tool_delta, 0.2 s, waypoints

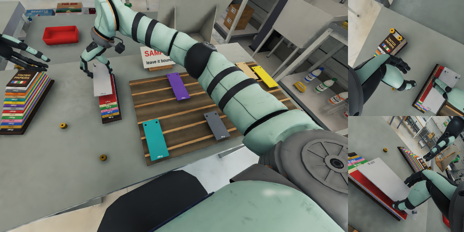R -248 352 376, 0 100 -2, -94 -1 -34, 53, tips 15 3 104, 18 69 105, 3 70 105. L -367 279 325, 71 69 14, 70 -72 -3, 30, tips 13 -18 104, 20 -60 106, 5 -61 105. Base. Head -26 49. Camera 427, 8 86 50, 100 -9 0

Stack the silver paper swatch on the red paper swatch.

R500499512500500500485t500513500i500490499m500496500 L500500500500500500501t500501500i500500500m500500500 B500500500
